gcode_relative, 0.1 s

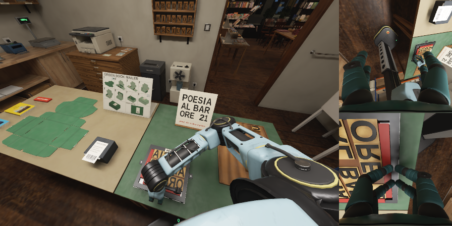R 252 -42 46, 0 -1 -100, -77 64 0, 2, tips 18 -12 129, 19 6 127, -19 7 127, -19 -9 127. L 245 434 349, 0 -39 -92, 72 -64 27, 112, tips 19 66 131, 19 -66 131, -19 -66 131, -19 66 131. Base. Camera 127 -32 653, 65 -30 -70, -42 -91 0

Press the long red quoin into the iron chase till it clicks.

T1 G91 G1 X1.4 Y-0.6 Z15.0 A0.0 B0.0 C0.0 S45.8
T1 M100 (thumb) 0.0 -11.4 0.2
T1 M100 (index) 0.0 11.1 -0.1
T1 M100 (middle) 0.0 11.7 0.0
T1 M100 (ring) 0.0 -11.9 0.1
T2 G91 G1 X-0.3 Y-0.3 Z0.2
